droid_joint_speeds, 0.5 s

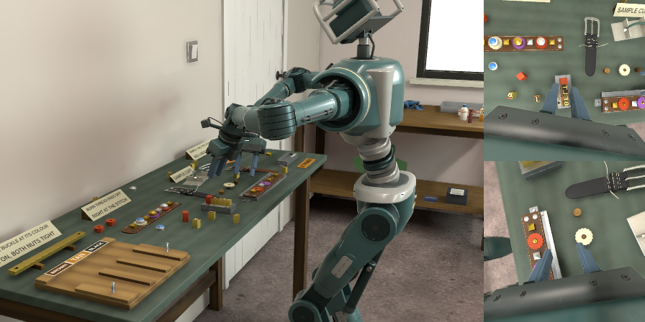R joints 86 21 -106 102 -93 48 -9, 406 47 59, 0 43 -90, 100 -2 -1, 48. L joints 90 82 -101 133 -115 62 43, 399 289 124, 42 -11 -90, -25 -97 0, 23. Torso joints 404. Base. Camera -356 1813 632, 39 -88 -27, -92 -40 0

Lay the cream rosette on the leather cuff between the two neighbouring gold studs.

[-0.07, -0.18, 0.00, -0.42, 0.18, -0.03, -0.27, 0.56, 0.01, 0.00, 0.01, 0.00, 0.02, 0.01, -0.01, 0.80, -0.005, 0.000, 0.000, 0.000]
